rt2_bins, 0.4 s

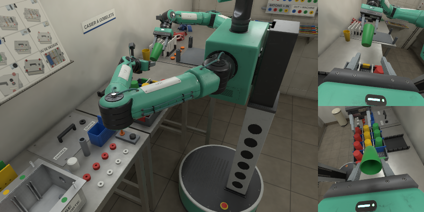R 509 -96 1085, -4 76 -65, 100 5 -1, 58. L 477 87 1080, 3 -94 -34, -100 -4 1, 64. Base. Camera -105 993 1618, 40 -68 -61, -88 -48 -4

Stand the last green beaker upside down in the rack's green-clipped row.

0 126 165 137 187 132 129 143 140 139 145 76 126 129 107 128 128 128
